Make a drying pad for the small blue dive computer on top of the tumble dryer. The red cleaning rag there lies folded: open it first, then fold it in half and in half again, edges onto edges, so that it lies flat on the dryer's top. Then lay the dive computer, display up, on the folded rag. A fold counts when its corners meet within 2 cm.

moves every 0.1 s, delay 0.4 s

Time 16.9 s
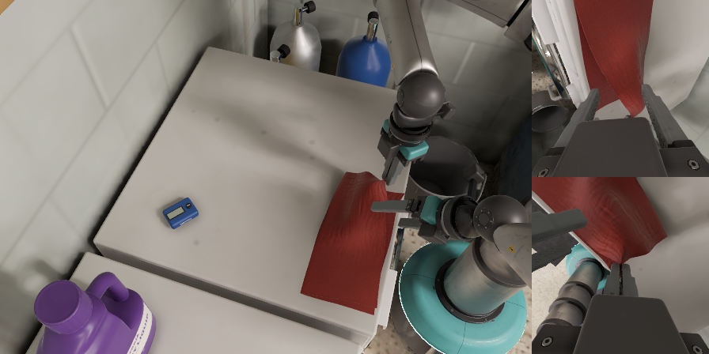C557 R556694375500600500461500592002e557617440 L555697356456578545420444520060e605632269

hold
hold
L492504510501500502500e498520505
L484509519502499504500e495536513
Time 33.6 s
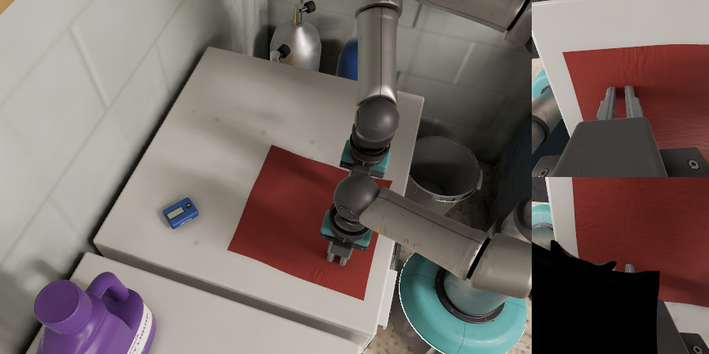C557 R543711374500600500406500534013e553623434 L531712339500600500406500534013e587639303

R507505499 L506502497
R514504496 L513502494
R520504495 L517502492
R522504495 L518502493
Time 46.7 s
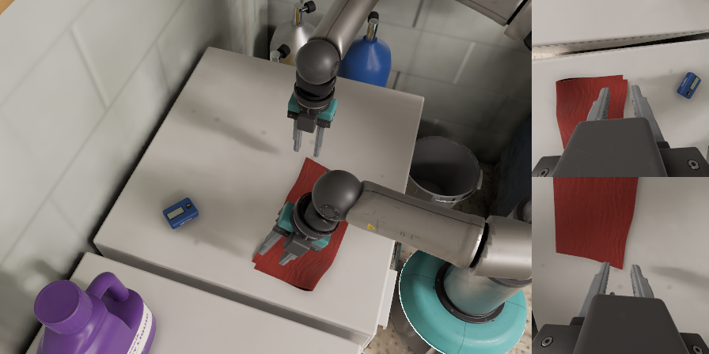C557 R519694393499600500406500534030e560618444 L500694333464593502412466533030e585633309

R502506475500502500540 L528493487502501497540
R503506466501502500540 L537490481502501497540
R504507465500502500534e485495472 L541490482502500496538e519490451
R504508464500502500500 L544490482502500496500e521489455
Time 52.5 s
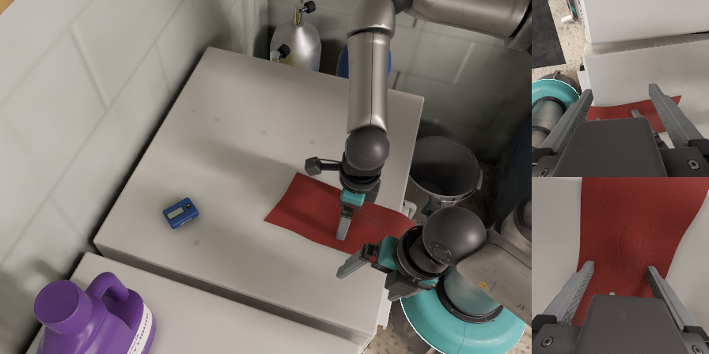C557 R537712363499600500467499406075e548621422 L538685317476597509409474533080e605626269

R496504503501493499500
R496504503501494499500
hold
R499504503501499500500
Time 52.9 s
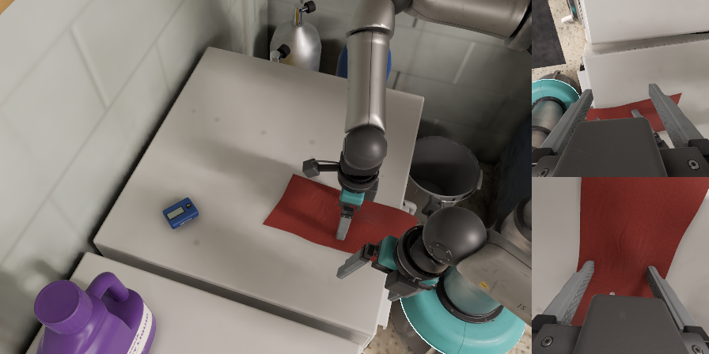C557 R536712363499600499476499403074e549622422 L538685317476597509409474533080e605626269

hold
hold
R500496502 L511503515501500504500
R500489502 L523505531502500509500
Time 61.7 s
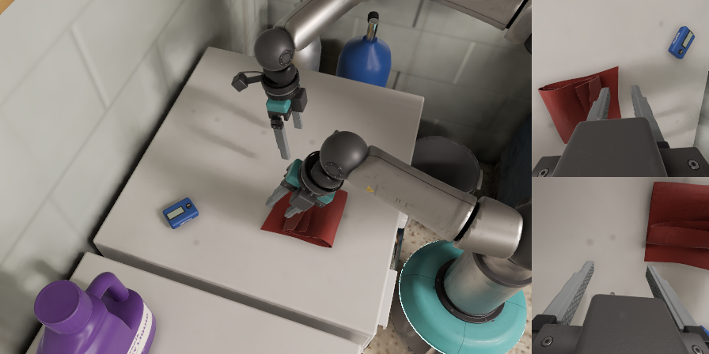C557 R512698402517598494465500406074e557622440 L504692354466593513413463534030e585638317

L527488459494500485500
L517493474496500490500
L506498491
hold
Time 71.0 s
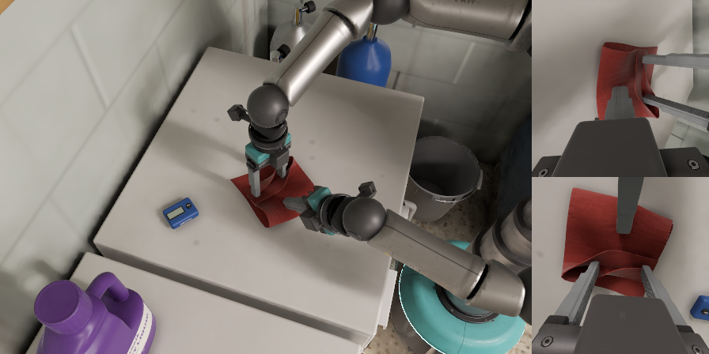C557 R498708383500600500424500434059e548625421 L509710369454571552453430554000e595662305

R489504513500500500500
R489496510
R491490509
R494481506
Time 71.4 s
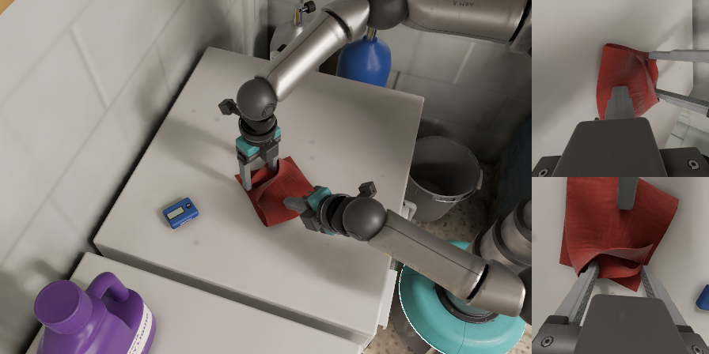C557 R494710388500600500424500434060e548627421 L509710369454571553453430554000e595662305

R497476504
R499483502
hold
hold
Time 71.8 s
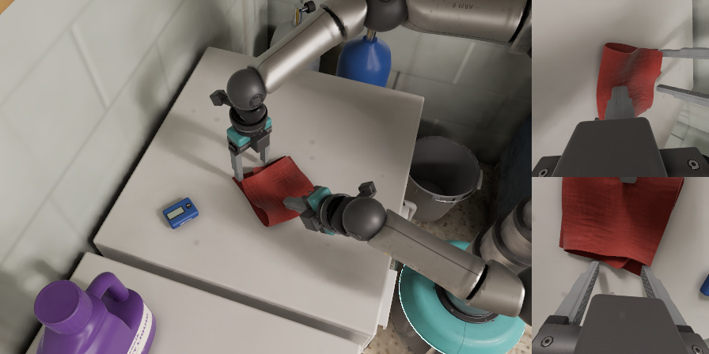C557 R490707393500600500425500434059e548628420 L509710369454571552453430554000e595662304

hold
hold
R501500502494502500460
R503500505487505500460
R504499507484507500460
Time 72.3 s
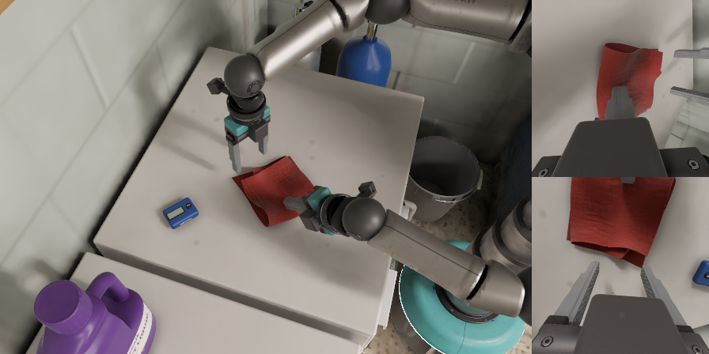C557 R489702393500600500424500434059e548625421 L509710369454571553453430554000e595662304

R504499506484507500460
R504499505485506499464
R504500506485506498500
R503500506484506498500
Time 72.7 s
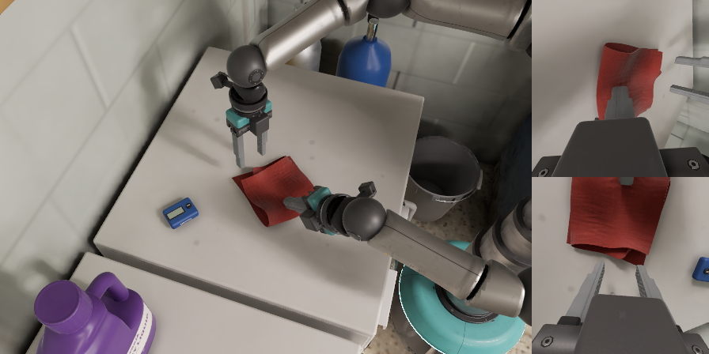C557 R491702395499599485421491440036e551626429 L509710369454572552453430554000e595662304

R503499506484506498500
R504499506485506498500e510504515
R504499506485506498500
R503499506484506497500
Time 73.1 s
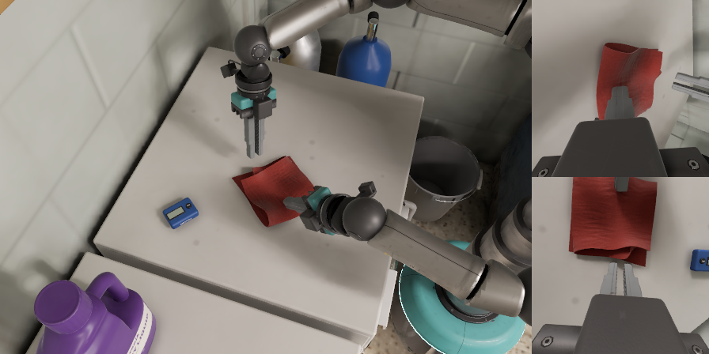C557 R492701397499594466416481449004e554628436 L509710369454571552453430554000e595662304

R503500506485505497500
R502500503491503498500
R501500501
hold
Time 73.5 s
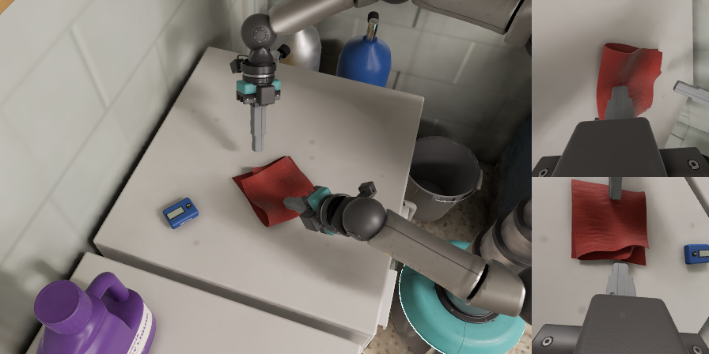C557 R494701399497584446411473462000e559631443 L509710369454571552453430554000e595662305

R500500500500500500500
R500501500
R501505497
R501510493
R502512491
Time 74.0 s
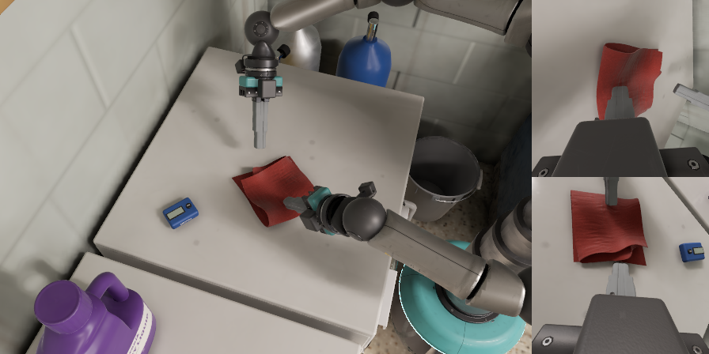C557 R495701400497577437409471469000e560634445 L509710369454571552453430554000e595662305

R502513491
R500511492
R499509491
R497506491
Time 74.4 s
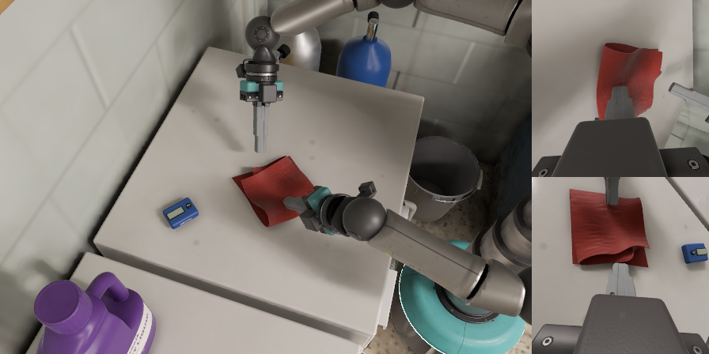C557 R496704398497577437409471469000e560635444 L509710369454571552453430554000e595662305

R495502491
R493501491
R492500491
R492501492500501501500
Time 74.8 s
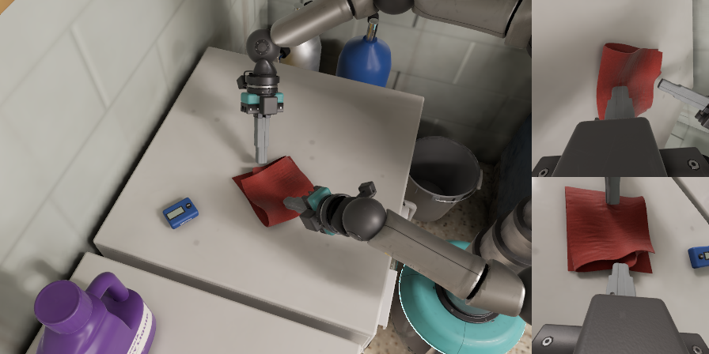C557 R495708395497577437410471469000e559637443 L509710369454571552453430554000e595662305

R491501493501501502500
R490501495502501503500
R488500496502501503500
R488500499502501503500
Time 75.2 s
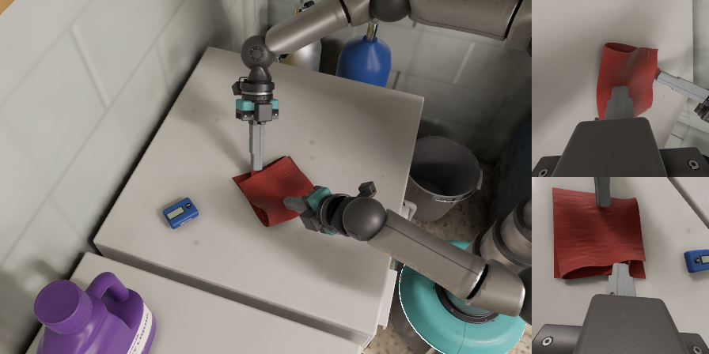C557 R492708391497577437410471469000e557638439 L509710369454571552453430554000e595662305

R488501500502501504500
R487501502503502505500
R486501503503503505500
R486500504503503506500
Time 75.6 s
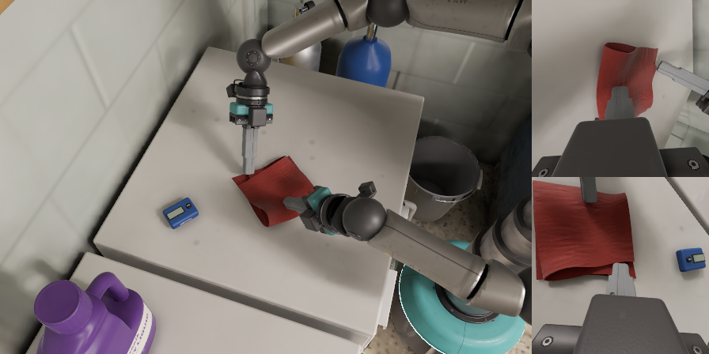C557 R487708389492579439410468470000e555638435 L509710369454571552453430554000e595662305

R486500505503502506500e500495499
R486499507503502506500
R486498506503502506500
R490492506503502505500
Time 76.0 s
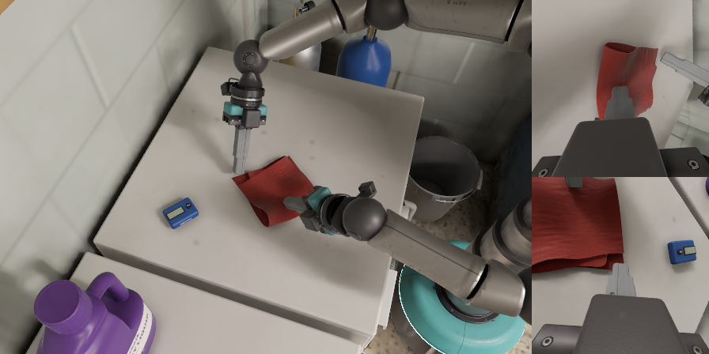C557 R482709390484580443412462471000e554638434 L509710369454571552453430554000e595662305

R494485505503502503500
R498479504503501502500
R500479502503500501500
R501486501
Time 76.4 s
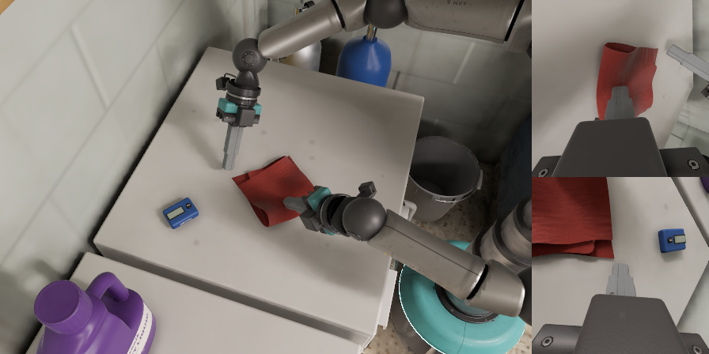C557 R477708393477581447415457471000e554637433 L509710369454571552453430554000e595662305

hold
hold
hold
R504499502499494503540
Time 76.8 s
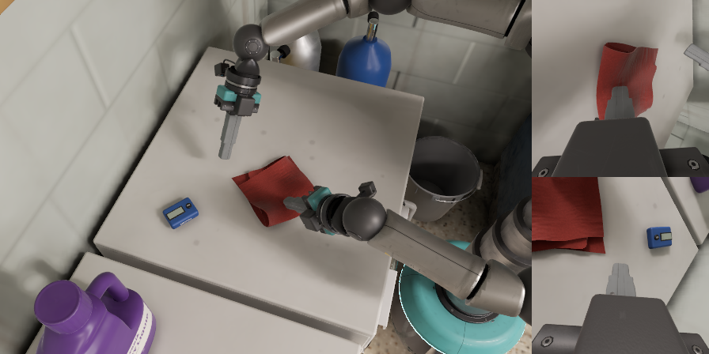C557 R476699394474583450415455471000e555632437 L509710369454571552453430554000e595662305

R508498503497487507540
R510498504496484509540
R510498504496484509538
R510497503497484509500
R510497504496485510500
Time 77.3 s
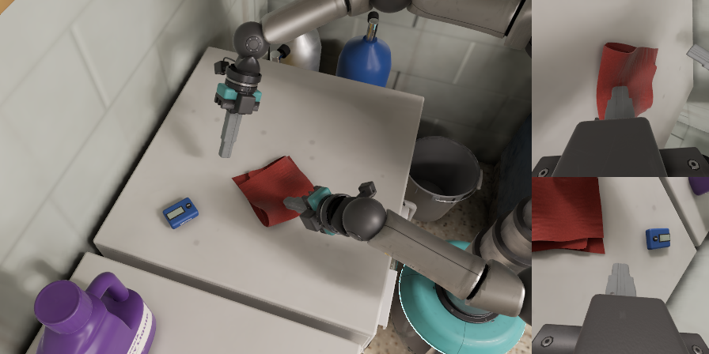C557 R477699394474582449417454468003e556632438 L509710369454571553453430554000e595662305

R510497503496485510500
R510498504496485510500
R510498504496486511500
R511498504495486512500
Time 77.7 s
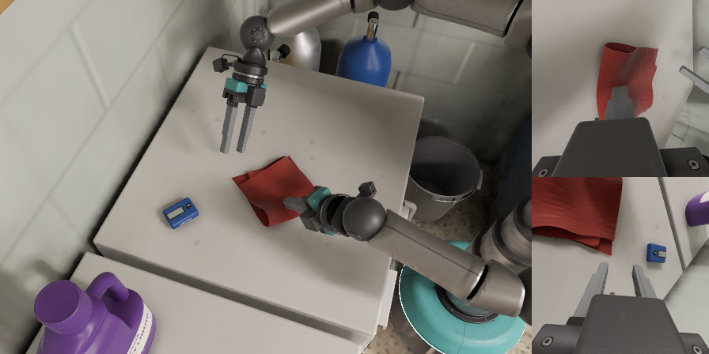C557 R482698396478575438436441451043e560635444 L509710369454571552453430554000e595662305

R511498504495486512500e506510506
R510498503496487511500e507514505
R509499500496490508500e507518503
R508501500497493506500e508521502
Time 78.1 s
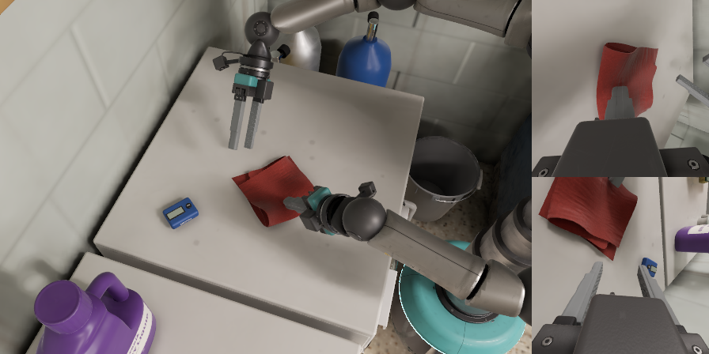C557 R486697398481568429457429444050e562637447 L509710369454571553453430554000e595662305

R507501501498495505500e509522502
R506499500498495505500e508524499
R506499501498496505500e508527497
R511505506498497503500e513528498
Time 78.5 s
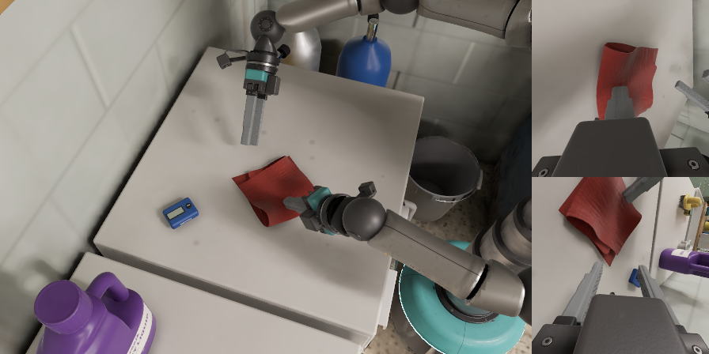C557 R490696398484562423477422442050e565642448 L509710369454571552453430554000e595662305

R521510509498496502500e518529501
R525512507499496502500e521527503
R522513503500497501500e519521503
R514511498e512514501
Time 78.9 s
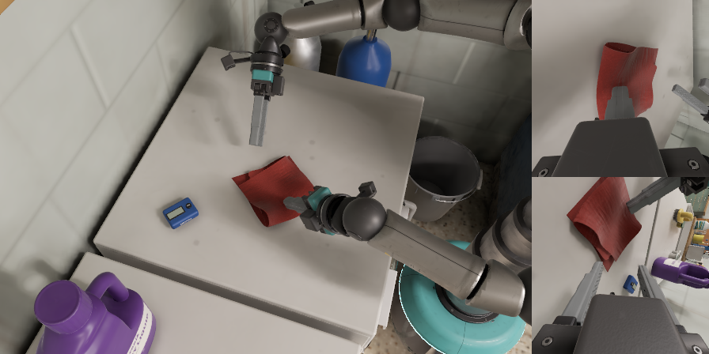C557 R493696398486559420487419442050e568652448 L509710369454571553453430554000e595662305

R506509494
R501505494
R500503497
hold
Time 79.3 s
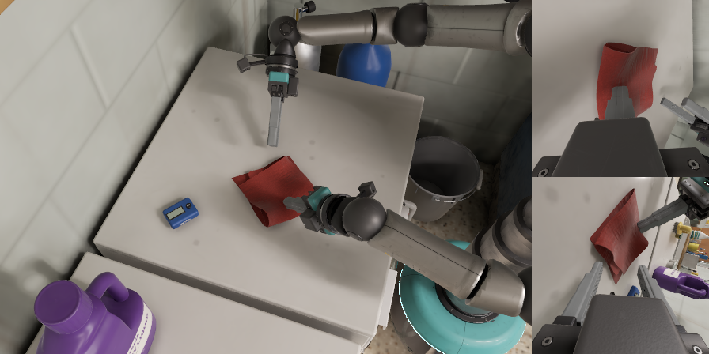C557 R502701401489558419492418443050e577663449 L509710369454571552453430554000e595662305

hold
hold
R500500496
R500500492
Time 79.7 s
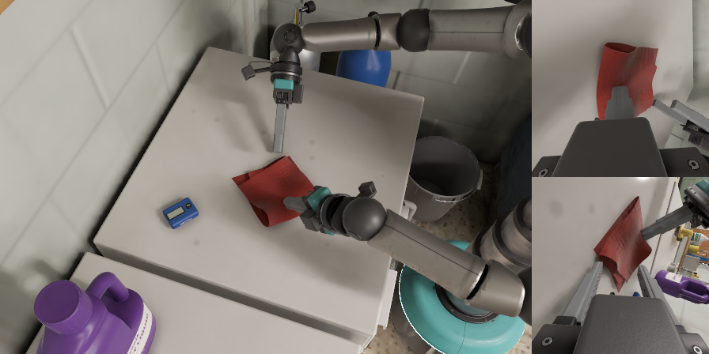C557 R504704399489558419492418443050e578665449 L509710369454571552453430554000e595662304

R501501490
R500500490
R501500491
R501500491
R501501491
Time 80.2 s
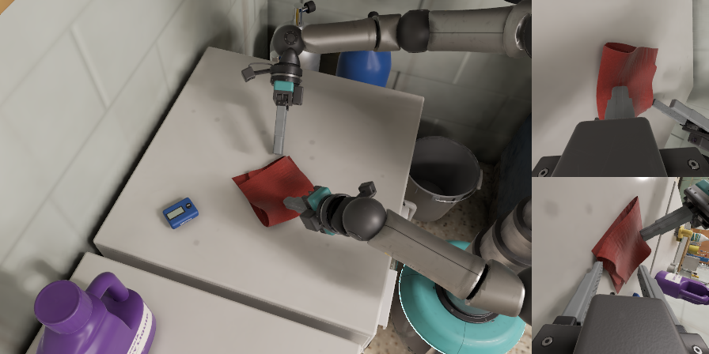C557 R504704397489558419492418443050e578666448 L509710369454571552453430554000e595662304

R500500490
R499499490500502500500
R499498490499503500500
R498498491499504500500
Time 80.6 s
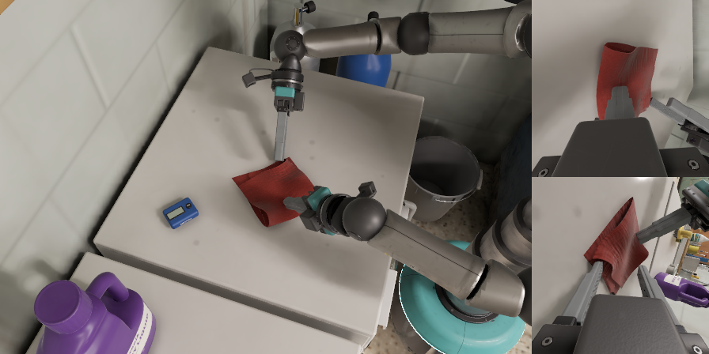C557 R505704393489558419492418443050e578667448 L509710369454571552453430554000e595662304

R496498492500504500500
R494498493500505500500
R493498493500505500500
R493499493500505500500
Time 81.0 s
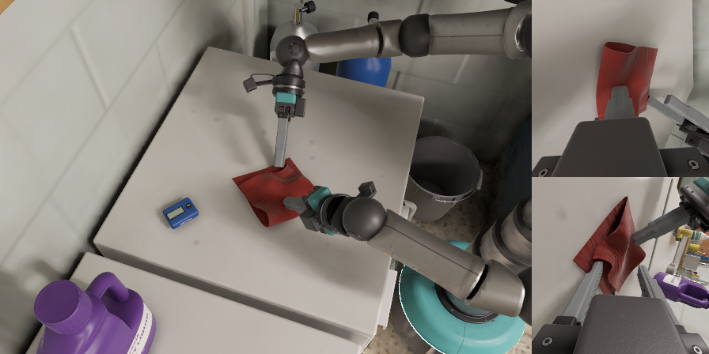C557 R504703388486557419491418444050e579668447 L509710369454571552453430554000e595662304

R493499493500505500500
R493498493500505500500
R493498494500504500500
R495499496500503500500
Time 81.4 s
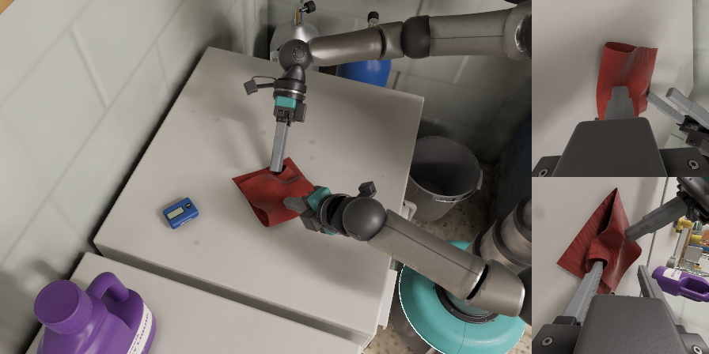C557 R502703386481557420487418444050e580669447 L509710369454571552453430554000e595662304

hold
R500500500
hold
hold
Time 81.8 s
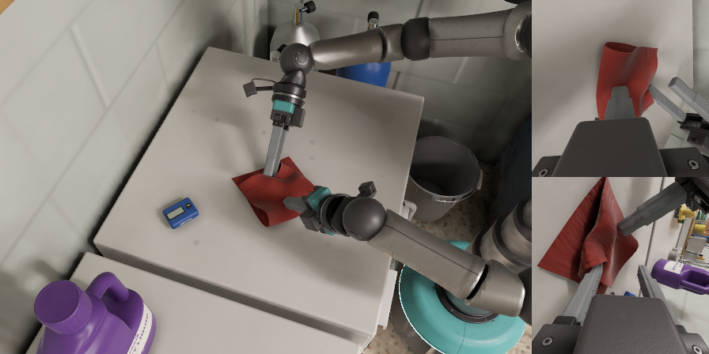C557 R499702383475557422483418445050e579669446 L509710369454571552453430554000e595662304

R500500496
R501501491
R501501488
R501501489
R501500494
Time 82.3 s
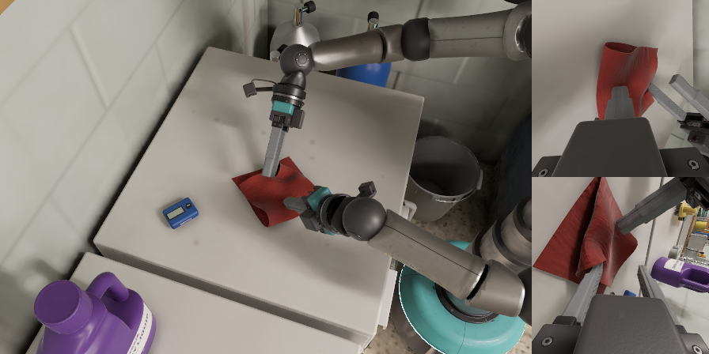C557 R499702382475557422483418445050e579669446 L509710369454571552453430554000e595662304

R500500498
hold
hold
hold
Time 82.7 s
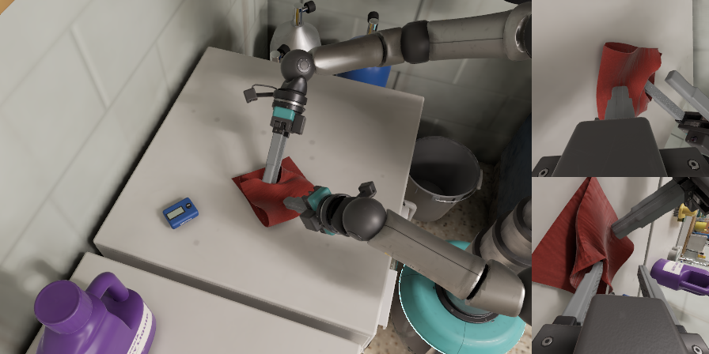C557 R499702378475557422483418445050e579670445 L509710369454571552453430554000e595662304

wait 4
R500500506
R499500511
R498500514
R498500514
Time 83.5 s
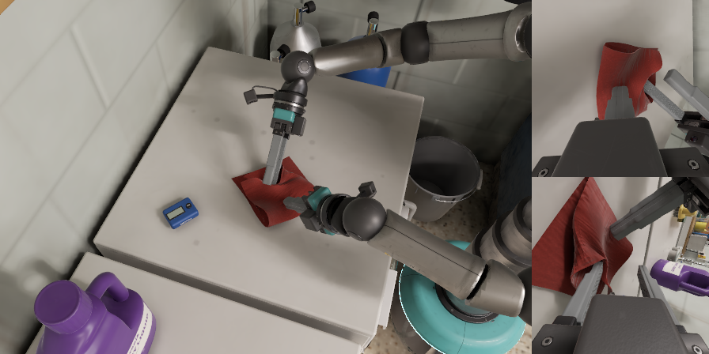C557 R499702378475557422483418445050e579670445 L509710369454571552453430554000e595662304

R499500514
R499500514
R499500514
R499499514
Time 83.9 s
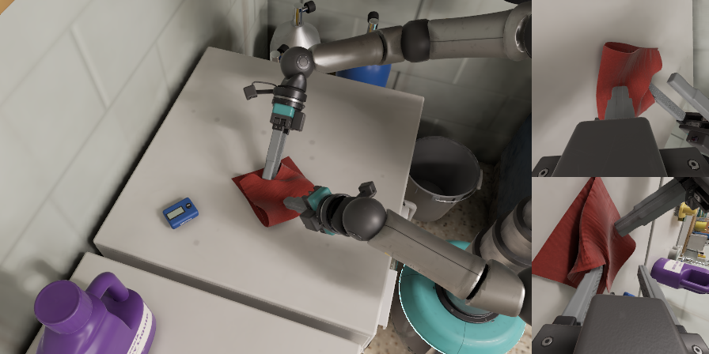C557 R499702382475557422483418445050e579670446 L509710369454571552453430554000e595662304

R499499514
R499499513
R498497513
R498497513e499493505
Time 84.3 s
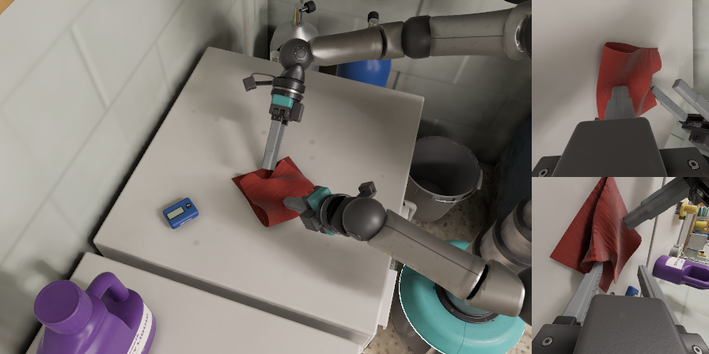C557 R499702388475557422483418445050e580669447 L509710369454571552453430554000e595662304

R498497513
R499498512
R499498508
hold
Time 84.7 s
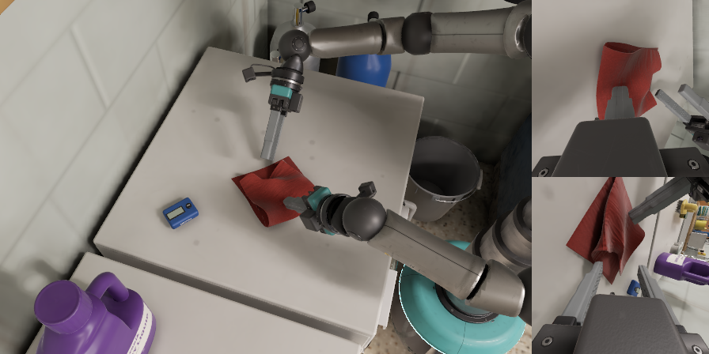C557 R498701393475557422483418445050e580667449 L509710369454571552453430554000e595662304

hold
hold
R496504495500501500480
R491508491500502500500
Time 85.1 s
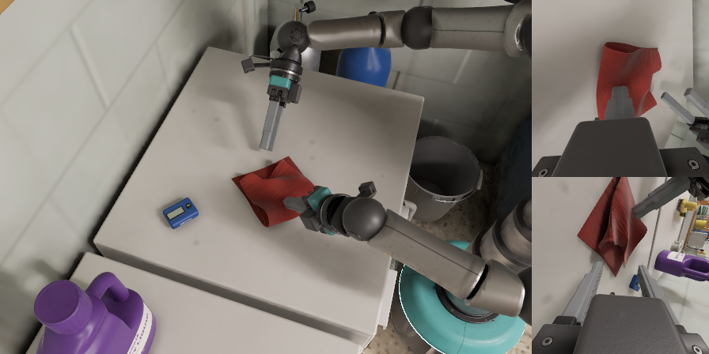C557 R498700398475557422483418445050e580665450 L509710369454571552453430554000e595662304

R490510489500503500500
R490509489500503500500
R491507488500503500500
R492504488
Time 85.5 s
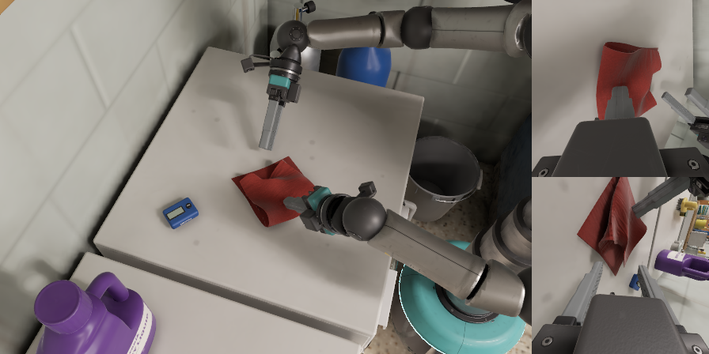C557 R497700398475557422483418445047e580665450 L509710369454571552453430554000e595662304

R494502487
R495502488
R496502487
R496501488
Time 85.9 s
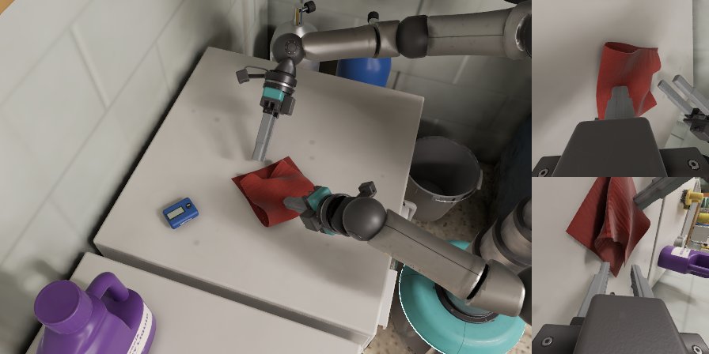C557 R493704392471557423480418446030e577668445 L509710369454571552453430554000e595662304

R496501489
R496502490
R496502490
R497502491
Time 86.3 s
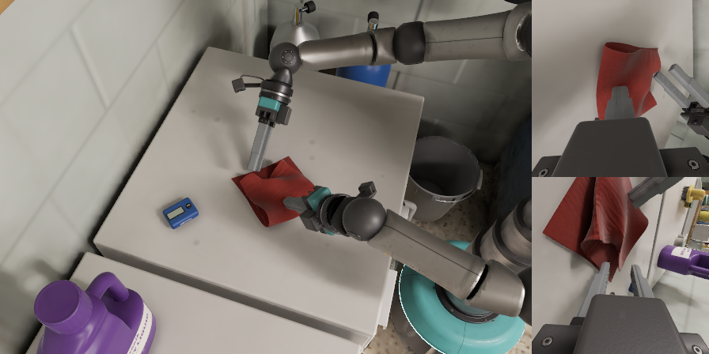C557 R491705388471557423480418446030e575669442 L509710369454571552453430554000e595662304

R498501494
R499500498
hold
hold
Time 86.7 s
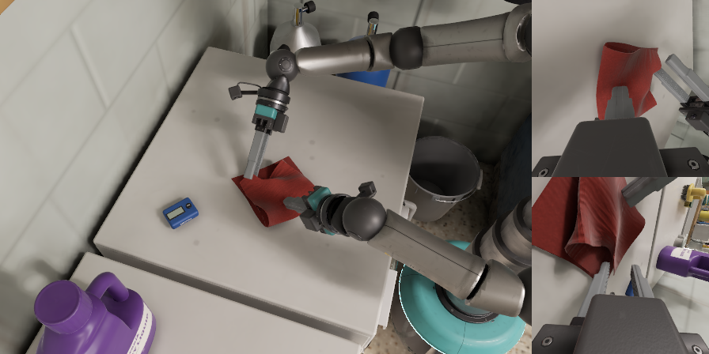C557 R489705383471557423480418446030e573670439 L509710369454571552453430554000e595662304

hold
hold
R500502502500500499470
R501505503
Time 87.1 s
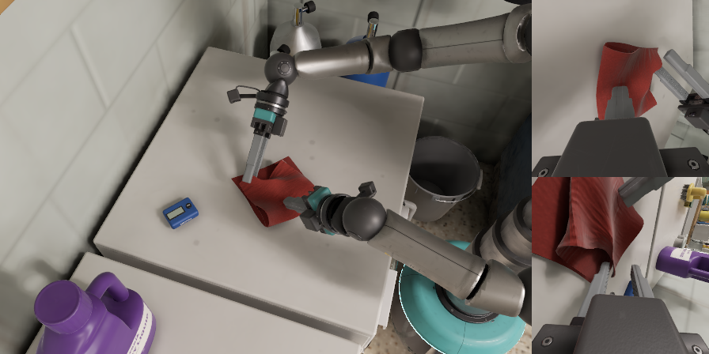C557 R488705382471557423480418446030e573670438 L509710369454571552453430554000e595662304

R501506503500500500500
R501505503
R500503502
hold
hold
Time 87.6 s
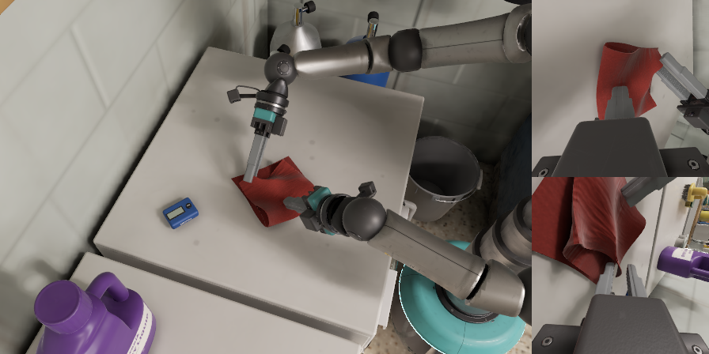C557 R489707383471557423480418446009e573670438 L509710369454571552453430554000e595662305

hold
R498501502
R496501504500501500500
R495502505
R495501505500501500500
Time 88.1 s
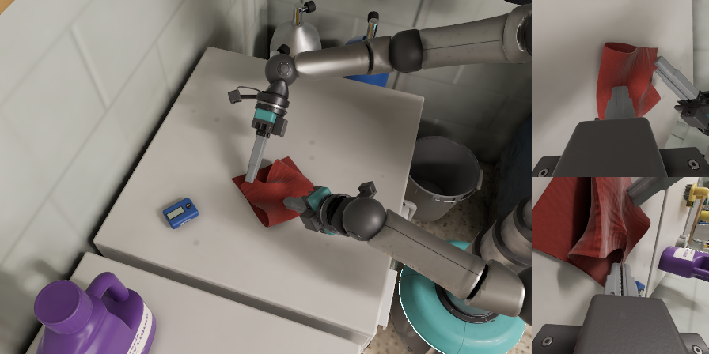C557 R489708383471557423480418446002e573671438 L509710369454571552453430554000e595662305

R497501503500501500500
hold
R499500501
hold
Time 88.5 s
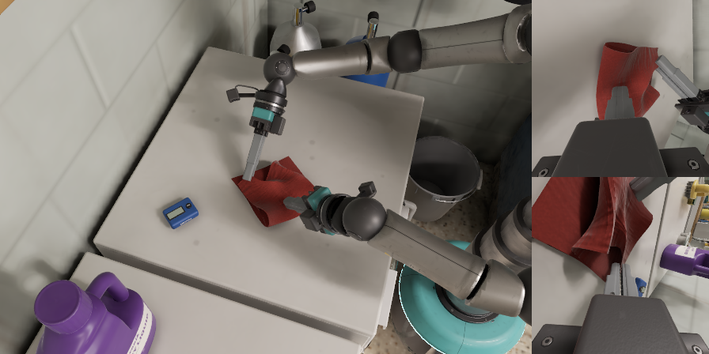C557 R487708385470557424479418447002e572670438 L509710369454571552453430554000e595662305

hold
L500501498
L500493498
L499485496
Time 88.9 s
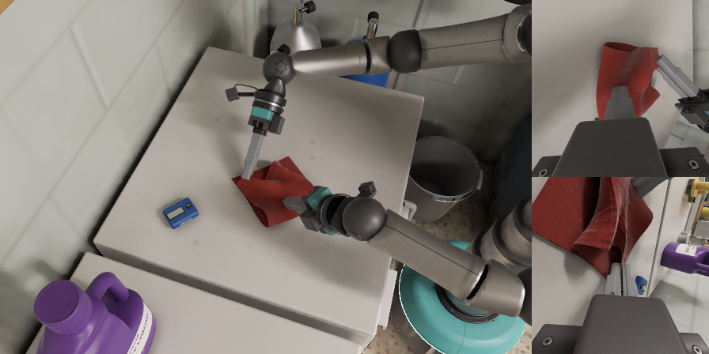C557 R487708385470557424479418447002e572670438 L509710369454571552453430554000e595662305

L496483489501498501500e499491488
L493487481502497502500
L490491476502496502500
L490494477503495502500
R500501501 L490500486502496502500
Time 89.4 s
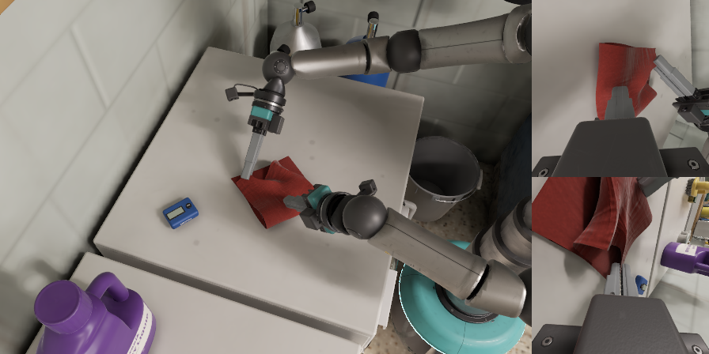C557 R487708385470557424479418447002e572670438 L508706368454572552453430554000e594660302

R500500502 L490505497
R499500503 L491508507
R499500504 L493508510
R499500503500501500500 L494508510
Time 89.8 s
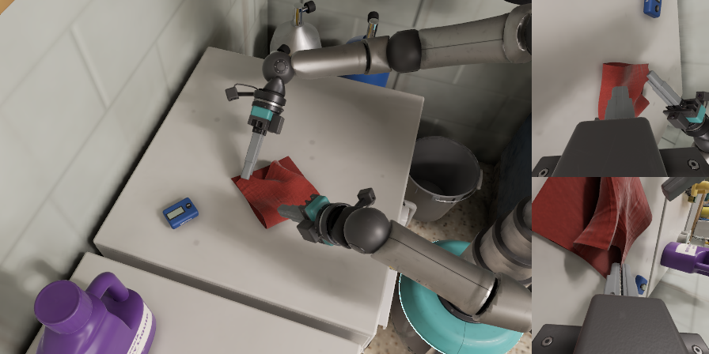C557 R487708386470557424479418447002e572670438 L505703360449569552452427549000e596660298

R499500504 L495508509
R498501505 L495508509
R498501505500501500500 L494507508
R498500504 L495506507
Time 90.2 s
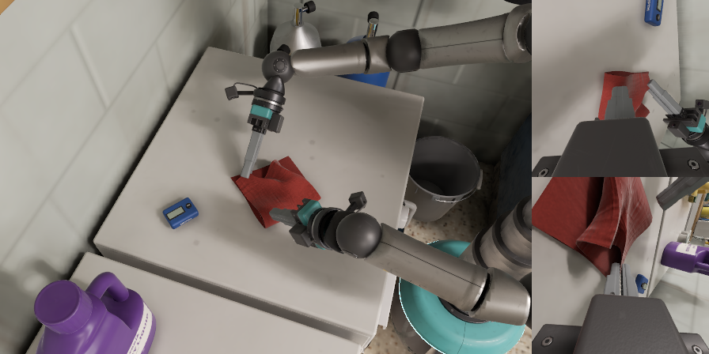C557 R487708386470557424479418447002e572670438 L501705361448568551452427548000e594660303

R499501503 L497506506
R499500502 L498504504
hold
L500502500500499500500
